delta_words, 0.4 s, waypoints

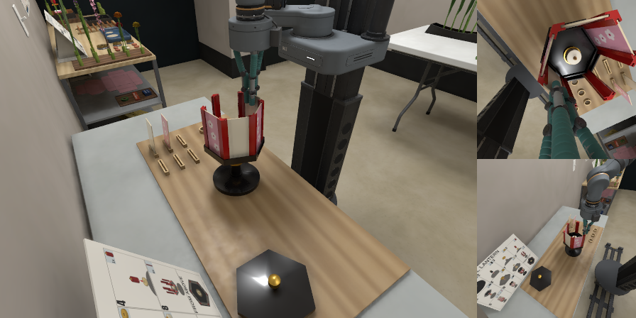R 24 329 659, 1 100 0, -75 0 -66, 6. Base. Camera 594, -2 63 77, 100 3 0

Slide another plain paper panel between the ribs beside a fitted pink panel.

R down 9 tipaway 0 close 6
